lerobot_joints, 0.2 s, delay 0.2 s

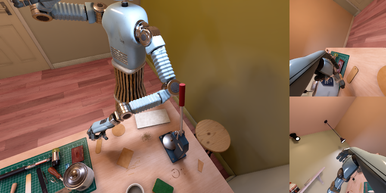R joints 85 50 -26 137 -141 84 -36, 420 49 703, 21 97 -9, 97 -19 17, 108, tips 16 23 126, 25 155 127, 7 155 127, -11 156 122, -28 156 103. L joints 15 54 -25 100 54 -38 -33, 534 251 89, 30 32 -90, -66 75 5, 28, tips 17 -50 128, 16 -120 127, 7 -69 81, -10 -63 71, -21 -61 62. Torso joints 569. Camera 618 589 837, -52 -34 -79, -61 79 6
{"right_j1.pos": 84.9, "right_j2.pos": 49.6, "right_j3.pos": -25.9, "right_j4.pos": 136.6, "right_j5.pos": -141.1, "right_j6.pos": 84.1, "right_j7.pos": -36.5, "right_grip.pos": 100, "right_thumb_x.pos": 16.1, "right_thumb_y.pos": 22.8, "right_thumb_z.pos": 126.3, "right_index_x.pos": 24.9, "right_index_y.pos": 155.3, "right_index_z.pos": 127.3, "right_middle_x.pos": 6.5, "right_middle_y.pos": 155.1, "right_middle_z.pos": 127.3, "right_ring_x.pos": -11.4, "right_ring_y.pos": 155.8, "right_ring_z.pos": 122.5, "right_little_x.pos": -28.0, "right_little_y.pos": 155.9, "right_little_z.pos": 103.0, "left_j1.pos": 14.9, "left_j2.pos": 54.1, "left_j3.pos": -25.2, "left_j4.pos": 100.4, "left_j5.pos": 53.5, "left_j6.pos": -38.2, "left_j7.pos": -32.8, "left_grip.pos": 26, "left_thumb_x.pos": 16.6, "left_thumb_y.pos": -50.1, "left_thumb_z.pos": 128.0, "left_index_x.pos": 16.4, "left_index_y.pos": -120.0, "left_index_z.pos": 127.2, "left_middle_x.pos": 6.8, "left_middle_y.pos": -69.2, "left_middle_z.pos": 81.5, "left_ring_x.pos": -9.6, "left_ring_y.pos": -63.1, "left_ring_z.pos": 71.3, "left_little_x.pos": -20.7, "left_little_y.pos": -60.7, "left_little_z.pos": 62.1, "t1.pos": 569.2}

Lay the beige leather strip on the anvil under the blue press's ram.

{"right_j1.pos": 84.8, "right_j2.pos": 49.7, "right_j3.pos": -25.9, "right_j4.pos": 136.6, "right_j5.pos": -141.1, "right_j6.pos": 84.0, "right_j7.pos": -36.5, "right_grip.pos": 100, "right_thumb_x.pos": 16.1, "right_thumb_y.pos": 22.8, "right_thumb_z.pos": 126.3, "right_index_x.pos": 24.9, "right_index_y.pos": 155.3, "right_index_z.pos": 127.3, "right_middle_x.pos": 6.6, "right_middle_y.pos": 155.1, "right_middle_z.pos": 127.3, "right_ring_x.pos": -11.4, "right_ring_y.pos": 155.8, "right_ring_z.pos": 122.5, "right_little_x.pos": -28.0, "right_little_y.pos": 155.9, "right_little_z.pos": 103.0, "left_j1.pos": 16.8, "left_j2.pos": 52.7, "left_j3.pos": -26.3, "left_j4.pos": 96.4, "left_j5.pos": 57.2, "left_j6.pos": -35.5, "left_j7.pos": -35.7, "left_grip.pos": 21, "left_thumb_x.pos": 15.9, "left_thumb_y.pos": -55.1, "left_thumb_z.pos": 127.7, "left_index_x.pos": 15.9, "left_index_y.pos": -118.2, "left_index_z.pos": 127.2, "left_middle_x.pos": 6.7, "left_middle_y.pos": -69.1, "left_middle_z.pos": 80.6, "left_ring_x.pos": -9.7, "left_ring_y.pos": -63.2, "left_ring_z.pos": 71.1, "left_little_x.pos": -19.8, "left_little_y.pos": -60.7, "left_little_z.pos": 63.1, "t1.pos": 569.2}
